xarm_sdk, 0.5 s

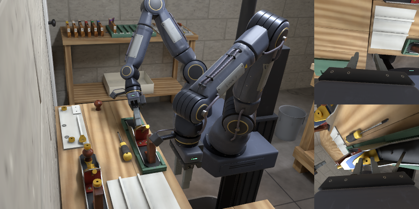R 351 -50 929, -1 71 -71, -31 -67 -67, 23. L 351 404 1030, 0 0 -100, 0 -100 0, 47. Base. Camera 651 1018 1612, -29 -83 -47, -95 30 6
right.set_servo_cartesian([351.3, -50.1, 929.0, -136.4, 13.4, -12.6])
right.set_gripper_position(175)
left.set_servo_cartesian([351.4, 403.8, 1029.9, 179.8, -0.2, 0.1])
left.set_gripper_position(364)
base.move(0.0, 0.0, 0.0)

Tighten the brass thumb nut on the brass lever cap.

right.set_servo_cartesian([351.2, -49.7, 928.5, -169.9, 43.9, -74.6])
right.set_gripper_position(0)
left.set_servo_cartesian([351.4, 403.6, 1030.0, 179.8, -0.2, 0.1])
base.move(0.0, 0.2, 0.0)
